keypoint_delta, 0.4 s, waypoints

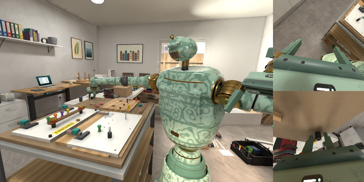R -444 334 1305, -31 85 43, -81 0 -58, 36. L 294 122 323, -57 81 -15, -24 1 97, 110. Base. Camera 376, 0 20 98, 100 -2 0

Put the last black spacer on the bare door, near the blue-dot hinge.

R500499501471501477529501519 L500500500 B500500499
